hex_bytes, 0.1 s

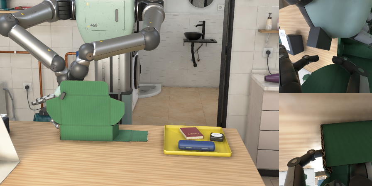R -322 576 1559, 5 89 -46, 100 -6 -1, 4, tips 0 -12 126, 23 85 143, 0 10 128, -23 78 145. L -351 496 1517, -47 88 7, 87 48 -14, 32, tips 0 26 129, 23 -102 130, 0 -24 130, -23 -101 131. Base. Camera 595, 0 25 97, 100 -1 0

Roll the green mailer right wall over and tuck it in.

800800800800800800FFF80080080080080080080080080080080080081180D824800800800BF6800800800800800800800800800800800800800800800
